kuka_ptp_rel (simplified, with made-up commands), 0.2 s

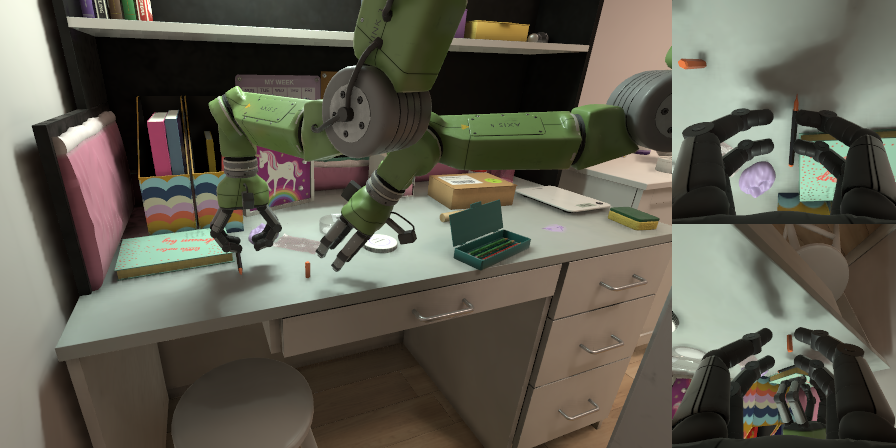R joints -60 -1 22 65 151 66 93, 375 235 800, 39 36 -85, -68 74 0, 24, tips 18 -20 147, 18 20 147, -18 20 147, -18 -20 147. L joints 25 24 -15 82 36 -111 -81, 477 383 786, 0 0 -100, 3 100 0, 21, tips 18 18 130, 18 -18 130, -18 -18 130, -18 18 130. Torso joints 796. Camera -202 450 1108, 87 -32 -37, -34 -94 2

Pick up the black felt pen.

R: PTP_REL {A1 -0.37, A2 0.64, A3 -1.25, A4 -0.46, A5 -0.56, A6 -3.83, A7 2.58}
R: GRIP(24.0)
L: PTP_REL {A1 0.73, A2 1.12, A3 -0.39, A4 -2.54, A5 -1.24, A6 2.52, A7 -2.24}
L: GRIP(20.9)
